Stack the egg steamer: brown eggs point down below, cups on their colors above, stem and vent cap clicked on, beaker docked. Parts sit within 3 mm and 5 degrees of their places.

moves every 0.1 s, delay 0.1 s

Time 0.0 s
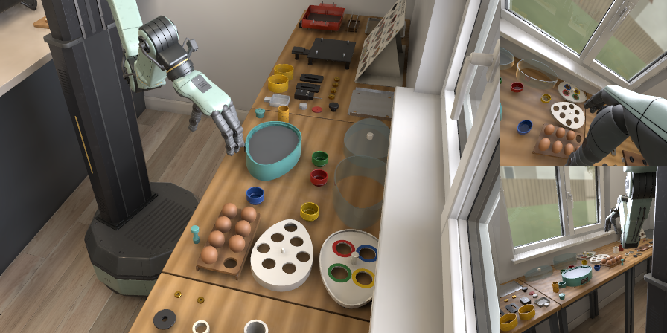C540 R477666481500600500584500446115t519487648i527625649m505626650r484626645e421662553

hold
Rm500498500
Ri497500500m500477498r500488501
Ri495500500m501448482r500451492
Ri493500499m502437455r502431465
Rm502456451r503443438
Rm502482466r504475447
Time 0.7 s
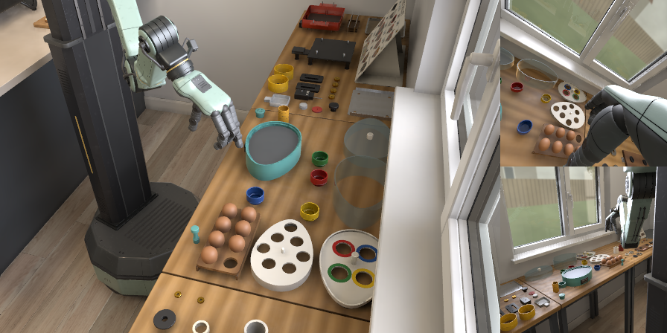C540 R477666481500600500584500446086t519487647i521622649m506561617r484561622e421662553

Rm501496487r501495472
Rm500498492r500500492
Rm500500494
Rm500500496 B500500496
B500500487
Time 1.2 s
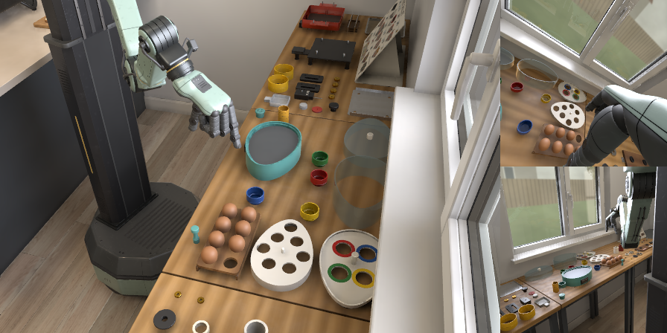C540 R477666480500600500584500446081t520487647i520621650m508552590r487548580e421662553

B500500475
R498500499 B500500463
B500500453
B500500446
B500500443
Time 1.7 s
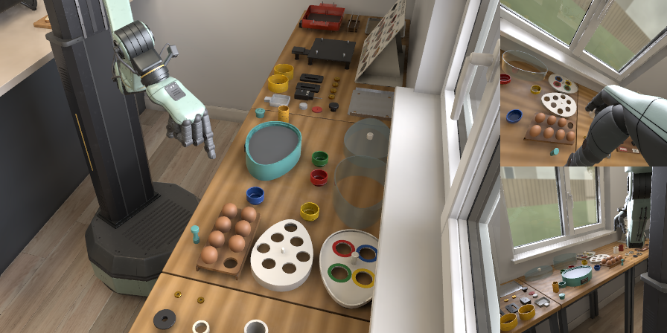C540 R457666468500600500576500436081t520487647i520621650m508553590r487548580e409662547

B500500442
R500499500 B500500444
B500500448
R500500500 B500500455
B500500465
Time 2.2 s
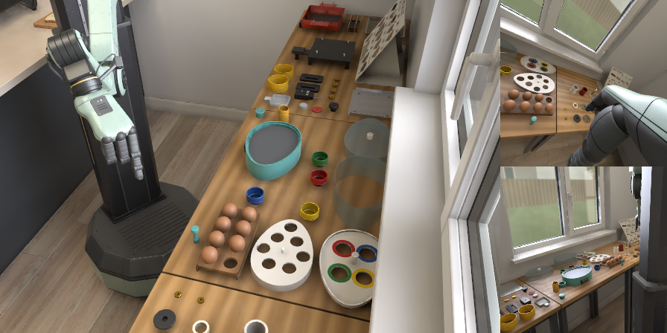C540 R421666454500600500561500421081t520487647i520621650m508553590r487548580e392662541

R501500501 B500500476
R502500501 B500500489
R503500501 B505500498
B517500501
B531500501
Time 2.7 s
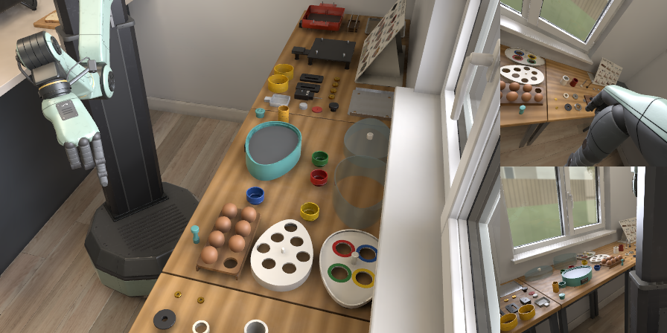C540 R412665451500600500556500417081t520487647i520621650m508553590r487548580e390663538

B541500500
B545500500
B544500500
B538500500
B527500500
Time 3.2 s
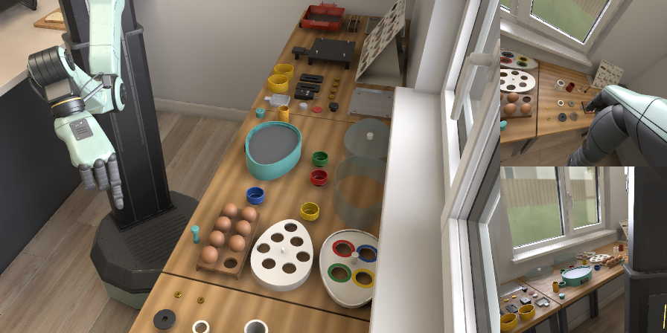C540 R425666431500600500556500417081t520487647i520621650m508553590r487548580e403662519

B513500500
hold
hold
hold
hold
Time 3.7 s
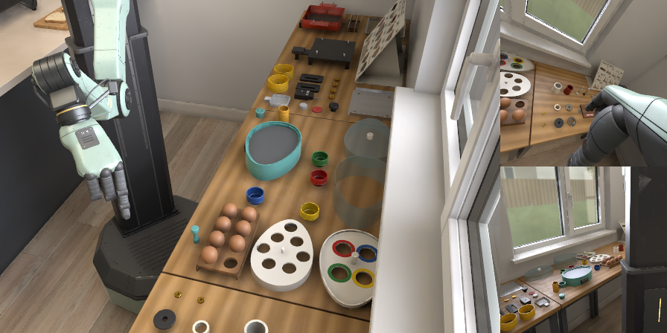C540 R428666428500600500556500417081t520487647i520621650m508553590r487548580e405662517

hold
R509515508501506498500t500503501i500498500
R518528520502512496500t500506501i500495500
R525538528503517495500t500509501i500493500
R529543532503520494500t500510500i500495498
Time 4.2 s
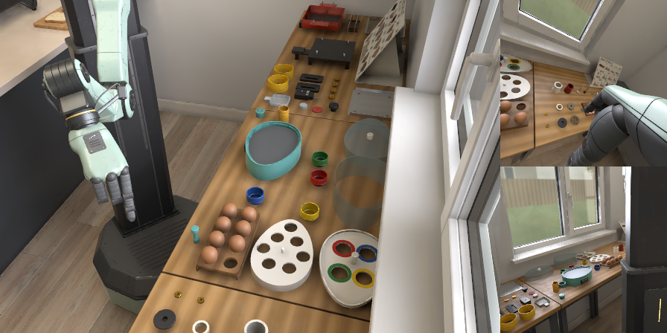C540 R433674433504600502545500411072t520492649i520613652m508553590r487548580e408671527

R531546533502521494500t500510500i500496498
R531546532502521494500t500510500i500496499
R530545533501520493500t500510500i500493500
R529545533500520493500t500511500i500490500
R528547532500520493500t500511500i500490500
